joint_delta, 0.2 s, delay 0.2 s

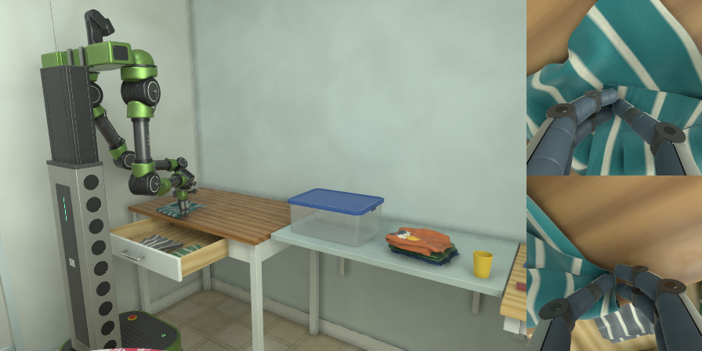R joints -21 -10 99 37 -60 119, 416 -26 803, 8 7 -99, -34 -94 -10, 1, tips 0 -10 146, 12 9 147, -12 8 147. L joints -4 21 62 36 -105 55, 547 117 800, 3 -6 -100, -65 -76 3, 0, tips 0 6 146, 12 -5 147, -12 -8 147. Torso joints 694. Base. Camera -866 -1597 1400, 77 61 -20, 62 -79 -2

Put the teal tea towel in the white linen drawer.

R501502506498493504499t500506498i500493498m500493498 L500497516503490508501t500495500i500505500m500508500 B500500500
